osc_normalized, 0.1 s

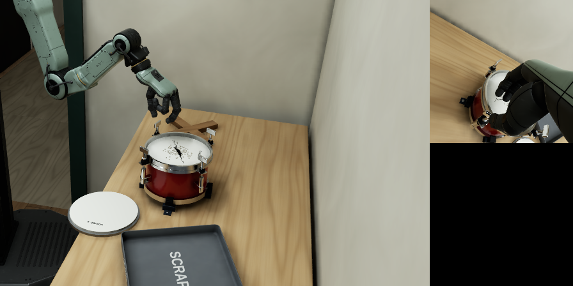R 545 -260 1027, 0 0 -100, 88 -47 0, 37, tips 21 30 148, 31 85 150, 8 86 150, -14 49 79. Base. Camera 498 -1891 1848, 12 86 -49, 99 -9 9

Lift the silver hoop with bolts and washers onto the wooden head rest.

[-0.021, -0.025, -0.045, 0.000, 0.000, 0.000, 0.32, 0.000, 0.000, 0.000, 0.000, 0.000, 0.000, 0.000, 0.000, 0.000, 0.000, 0.000, 0.000, 0.000, 0.000, 0.000]
